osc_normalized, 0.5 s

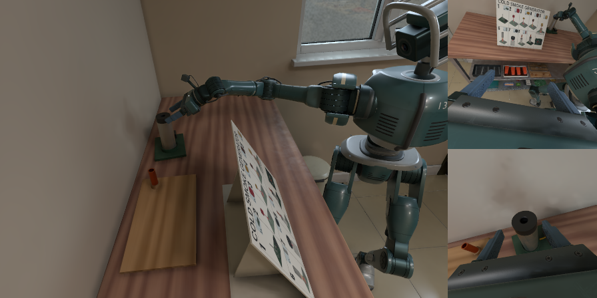R 224 -809 178, 31 -81 -50, -93 -36 1, 80. L 381 234 315, 12 -84 -52, -99 -16 4, 110. Base. Camera 971 -263 644, -74 -33 -58, -37 93 -5

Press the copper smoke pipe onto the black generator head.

[0.527, 0.353, -0.038, 0.267, 0.181, 0.328, 0.16, 0.000, 0.000, 0.000, 0.000, 0.000, 0.000, -1.00, 0.000, 0.000, 0.000]
